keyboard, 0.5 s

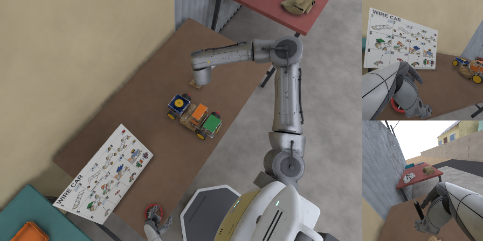R 121 926 741, -35 64 69, 89 -2 46, 20, tips 14 24 134, 16 74 136, 7 47 80, -11 43 71. L -66 1111 -12, 45 64 62, 81 0 -59, 39, tips 12 -13 134, 16 -89 135, 7 -47 80, -11 -43 72. Base. Camera 1204, 1 93 38, 100 -1 0

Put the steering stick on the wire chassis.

R> a1 f1 w1 x6 thumb 0 2 0 index 0 -3 -1 ring 0 1 0
